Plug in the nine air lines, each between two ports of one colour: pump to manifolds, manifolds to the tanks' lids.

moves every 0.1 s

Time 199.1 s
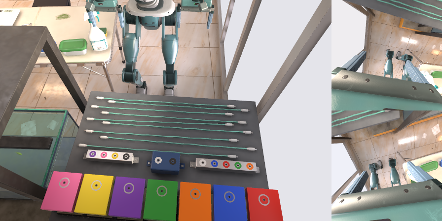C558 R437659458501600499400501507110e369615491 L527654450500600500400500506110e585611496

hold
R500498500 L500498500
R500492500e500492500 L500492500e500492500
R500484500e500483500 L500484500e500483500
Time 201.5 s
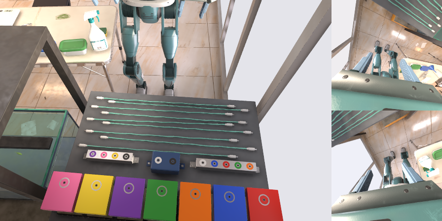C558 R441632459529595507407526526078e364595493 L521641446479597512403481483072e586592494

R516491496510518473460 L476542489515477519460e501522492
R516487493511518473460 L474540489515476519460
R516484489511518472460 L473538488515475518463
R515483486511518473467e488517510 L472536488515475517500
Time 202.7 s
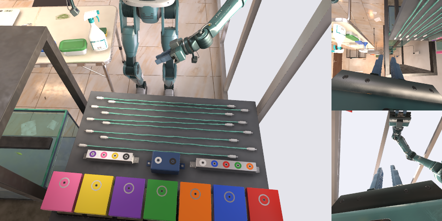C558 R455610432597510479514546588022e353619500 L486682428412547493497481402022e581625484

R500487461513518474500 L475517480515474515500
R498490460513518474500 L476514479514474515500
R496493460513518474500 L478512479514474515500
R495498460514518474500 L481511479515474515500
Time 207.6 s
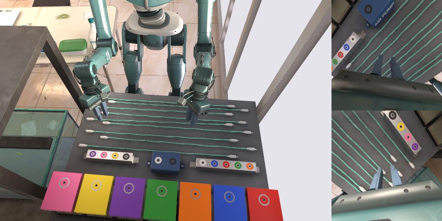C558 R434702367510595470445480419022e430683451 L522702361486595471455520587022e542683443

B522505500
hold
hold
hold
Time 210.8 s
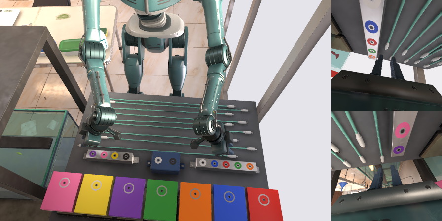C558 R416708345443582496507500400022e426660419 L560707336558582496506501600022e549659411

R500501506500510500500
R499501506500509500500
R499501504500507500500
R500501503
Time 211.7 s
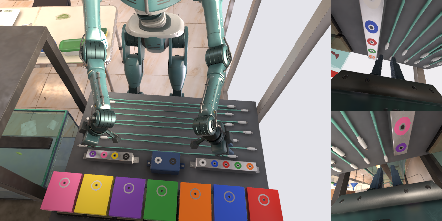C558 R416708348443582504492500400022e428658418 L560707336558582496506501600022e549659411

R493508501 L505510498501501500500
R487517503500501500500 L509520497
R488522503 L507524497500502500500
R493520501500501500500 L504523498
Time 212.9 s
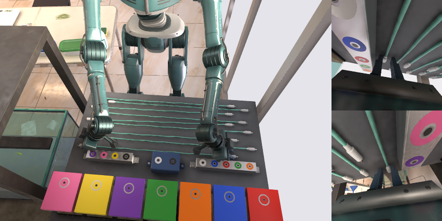C558 R411722349443582505491500400022e428659418 L564722336558582495508500600022e546659411

hold
hold
R500500500500500500478 L500501500500500501478
hold
L500501500500500500500
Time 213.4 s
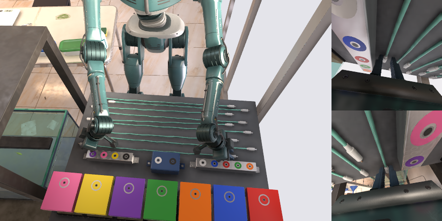C558 R411722349443582505491500400013e428659418 L564722336557582495508500600022e547659411

hold
hold
hold
hold
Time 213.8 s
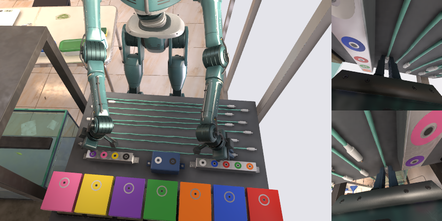C558 R411722350443582505491500400010e428659418 L564722337558582496508500600012e546659411

hold
R501493500499501498500 L499494499499500502500
R503481499496503495500 L497482499498499506500
R505471498493506491500 L494468499497497510500
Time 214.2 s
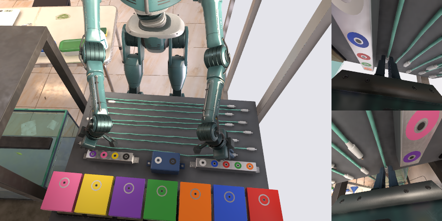C558 R411719349445584504489498401010e425661420 L563719336554584495507502600010e549660412

R506465498491508489500 L490458500497495514500
R507467497491508488500 L485456500497495516500
R508470496490509487500 L481457501497495517500
R508473496490509487500 L477461501497495517500
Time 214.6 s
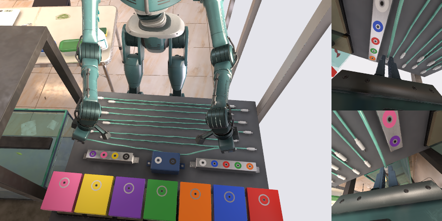C558 R414705348461592498476488404010e421664422 L558701336535593493499508600010e554660413

R507475496490509487500 L472465500497494517500
R508476495490509487500 L465469499496494518500
R508476494490509486500 L459474498496494518500
R510476492489509487500 L453478497496495517500
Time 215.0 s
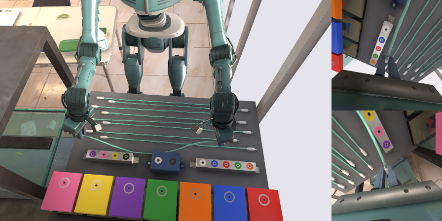C558 R418695346479597488460480410010e421665423 L544688335511599489488512599010e551659411

R510478490489509487500 L448483496497495516500
R511479488489509487500 L445486496497495517500
R512480486489508487500 L444488496497495517500
R513481485490508487500 L444487495496495516500e470501501
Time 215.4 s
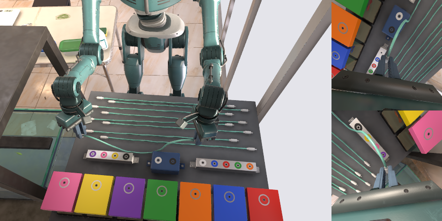C558 R422686341495597475445476420010e423665423 L521681333489598484478513597010e541658409

R513482483490509487500 L444487495496495516500
R514482482489509487500 L444487495496495516500
R514483480489509486500 L445487496496495517500
R514484479489508486500 L445489496496495517500
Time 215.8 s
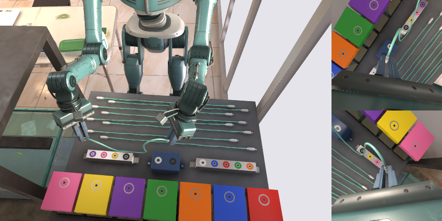C558 R428679335507592462433477430010e427664422 L500676331471593478469513594010e529658410

R513485477489508487500 L444493497496495517500
R513486476489509487500e513495497 L443500498496495517500
R512488475490509487500e513494497 L445506499496495517500
R511490472489509487500 L447513500496495517500e490512513
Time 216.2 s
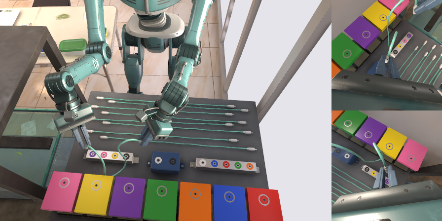C558 R433673325519583447420482443010e432661420 L477674330451582470460509591010e519660414

R510491469489509487500 L450520502496496516500e498516513
R510492466489509487500 L455527504496496515500e501518514
R509495463489509487500 L459532505497496515500e500517515
R507502460489508487500 L465537505497496513500e500514514
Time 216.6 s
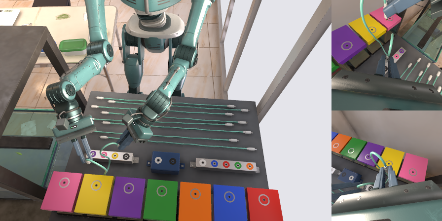C558 R439670310527568431410492457010e434657418 L454685331435566461451503587010e518666420

R506512459490508488500 L472542505497497510500
R503518468493506492500 L483540504498498507500
R501521484497503496500 L492532502
R499518496499501499500 L499519500
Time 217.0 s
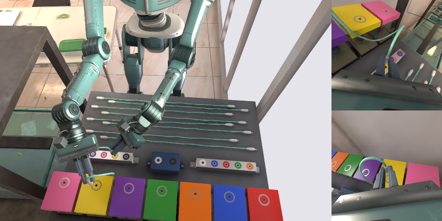C558 R441676297529557423406500465010e433651414 L446701332430557457448500585010e516669424

R499512500 L500510500
R499505500
hold
hold
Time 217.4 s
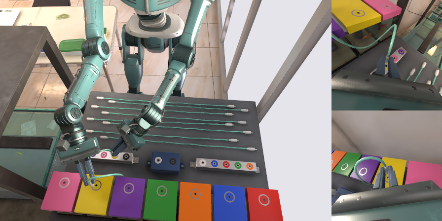C558 R441679297528557423406500465010e432651414 L446703332430557457448500585010e516669424

hold
hold
hold
R501508504 L501506503499500500500
R502515507 L501511506498500499500
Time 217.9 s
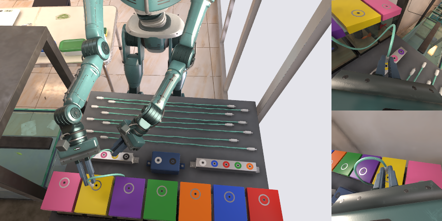C558 R441680297528557423406500465010e432652415 L446704332430557457448501585010e516670424

R503516506 L501512505
R501509502 L500508502
R501507501 L500507500
R500506500 L500506500
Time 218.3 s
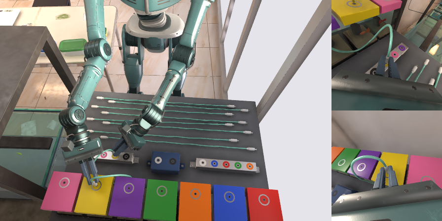C558 R441685299528557423406500465010e433655416 L446708334431557456448502585010e516671426

R500508500501500500500 L501507500501500499500
R501511500 L502511500
R501516501503500500500 L503515500502500498500
R501522501505499500500 L504521501503500497500
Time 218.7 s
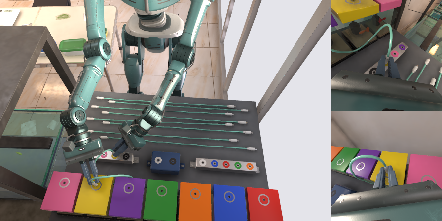C558 R441686299528557423406500466010e432655416 L446709334430557457448502586010e516670425

R502531501507498500500 L506529502505501496500
R503539502509498500500 L507537503506501494500
R503540502 L507537503
R503536503
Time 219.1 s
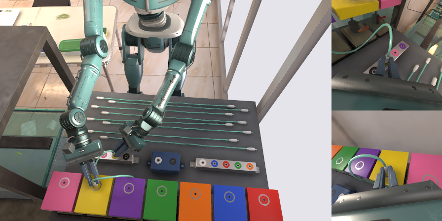C558 R441688299530557423407501464010e430651414 L446711334430557457449502586010e516669423

hold
R503534503 L507532503
R502525502506500501500 L505524502505500495500
R501515501504500501500 L503514500503499497500
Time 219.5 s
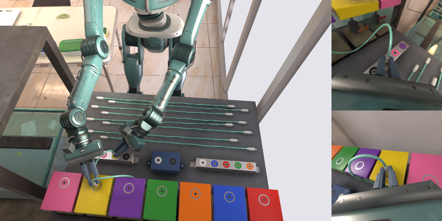C558 R441688299529557423406501465010e431653415 L446711334430557457449502586010e516669424

R500505501502500501500 L502505499501499498500
R500497500500501500500 L500498498499499499500
R500495500 L500496498
hold
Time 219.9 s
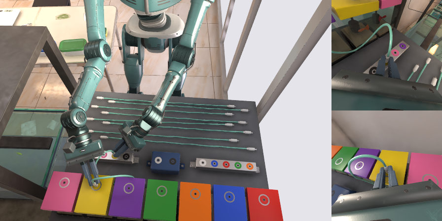C558 R441688299528557423406500466010e432656417 L446711334430558457449502586010e516671426

R500495500499500500500
hold
R500499501500500500500 L500499501500500500500
hold
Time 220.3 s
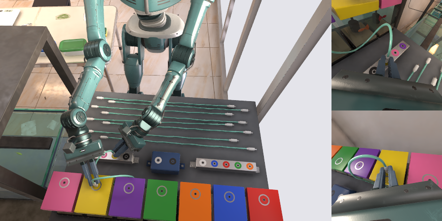C558 R441688299528557423406500466010e432655416 L446711334431558457449502586010e516671426

hold
hold
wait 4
R500499501500500500512 L500499501500500500512
hold
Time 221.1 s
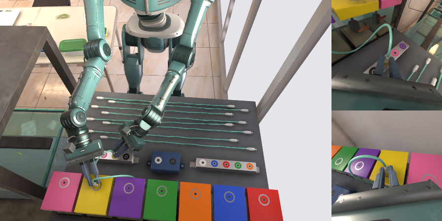C558 R441687299528557423406500466017e432655416 L446710334431558457448502586019e516671425

R500500501
L501502500
hold
R499495506499500500500 L506494502499500501500
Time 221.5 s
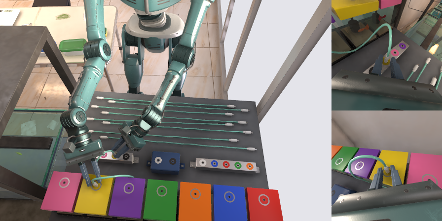C558 R441688299528558423406500466022e432655416 L446711334431558457448502586022e516671426

R496487516499499501500 L514483507
R497482527502497504500 L519470510500501497500
R501481534506495508500 L516458509501502493500
R504484537509493511500 L515451508502503491500
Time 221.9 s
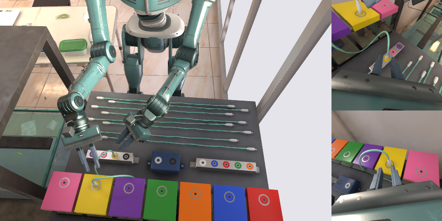C558 R440680311527563427408494461022e435663422 L453696338433562458450505587022e521675429

R505486537510492512500e497510508 L516449507503503489500
R505488535510491512500e491507505 L527457506503504487500
R505491534511491512500 L539469505503505485500
R505494532511491512500 L550486505504505484500
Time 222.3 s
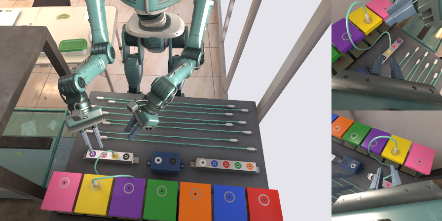C558 R442675325523576440415485449022e434667425 L466681341444575465457510590022e526671423

R504497530511491513500 L556498503504504485500
R502502528510492513500 L558506503504504486500
R502506526510492513500 L558508502503504486500
R501510524511491513500 L558508502503504486500e527498496
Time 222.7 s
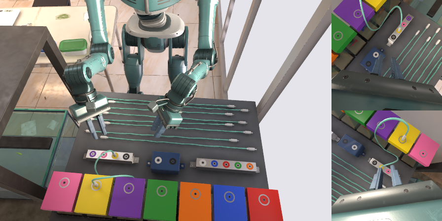C558 R442676337514587453426478437022e432668426 L490683342459587472464513592022e538670419

R500512523511491512500 L558508502503504486500
R500514522510492512500 L558508503504505486500
R500516520510492512500 L558508503504504486500
R499519518510492513500 L558508503503504486500
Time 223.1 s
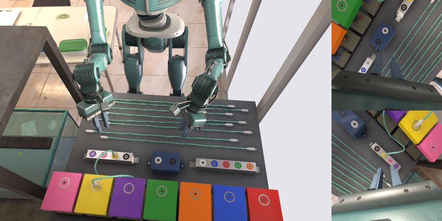C558 R442682346502595468438476425022e431669427 L515686344475595479473514595022e551668419

R498521518510492513500 L558507502503504486500
R498522517510492512500 L558507502503504486500
R498521514510491512500 L558507502503504486500
R498521512510491512500 L558507503503504486500
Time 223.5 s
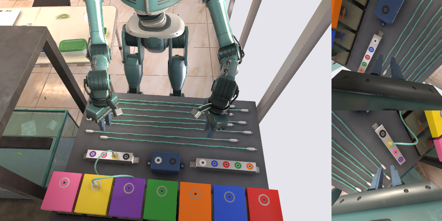C558 R441691352488597480453477415022e429670428 L539689345494598484482515597022e563665420

R497521510510492512500 L558508502504504486500
R497521509510492512500 L555511501504504485500
R497521507510492512500 L551515499504505483500
R497521505510492512500 L543520499504505482500
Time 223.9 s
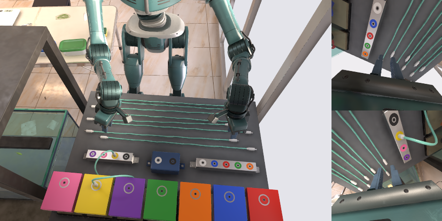C558 R439700356472596492467482407022e428670427 L562695346515598490491512599022e573661422

R497520503510492512500 L536523498504505482500
R496520502510492512500 L529525496504506482500
R496520501509492513500 L525526495504506481500
R496521500509492512500 L520526495503505482500
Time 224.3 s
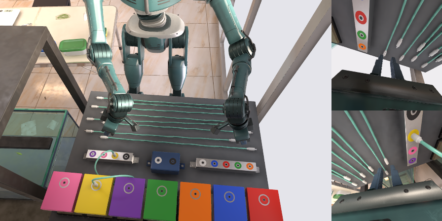C558 R438708357455589501481491402022e430667425 L574705345540592494502506600022e574660421

R496520499509492511500 L518527495503505483500
R497518499508493509500 L514524496503505486500
R498515499505495507500 L509519497502503489500
R499510500503497504500 L505512499501502493500
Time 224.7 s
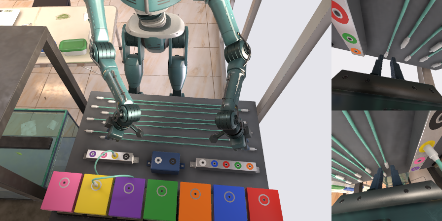C558 R437715356444583505490499400022e435663422 L579715343556583495508501600022e569660419

R499505500 L502507500
R500502500501499501500 L501503500500501499500
hold
R501500500500500500500
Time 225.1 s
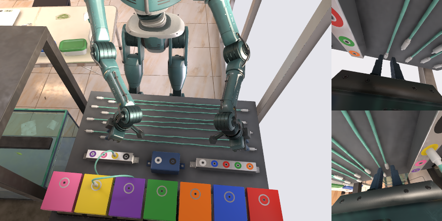C558 R437716356443582505491500400022e436662421 L579716343557582494509500600022e568661419

R500500500 L500500500
hold
R494503501 L506502499
R487506502 L514506498
R485510502 L516509497500501500500
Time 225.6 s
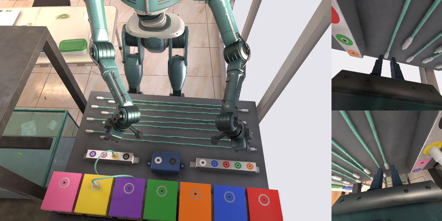C558 R434717357443582505491500400022e434663422 L582717343557582494509500600022e569660419

R489511499 L510511496
R495510498 L505510496
R499508498 L501509497
R500506499 L500507499
